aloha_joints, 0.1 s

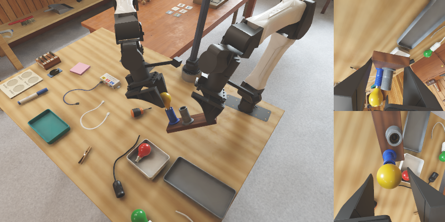R joints 43 17 80 58 76 110, 345 72 185, 14 46 -88, 88 35 33, 69. L joints 22 -22 116 58 86 -50, 308 227 162, 41 -23 -88, 89 33 32, 63. Camera 733 351 696, -53 -37 -77, -54 84 -3
[0.377, -0.392, 2.029, 1.019, 1.508, -0.880, 0.85, 0.744, 0.305, 1.390, 1.005, 1.328, 1.925, 0.92]

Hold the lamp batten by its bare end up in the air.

[0.377, -0.392, 2.029, 1.019, 1.505, -0.880, 0.71, 0.744, 0.360, 1.302, 1.035, 1.328, 1.615, 0.95]
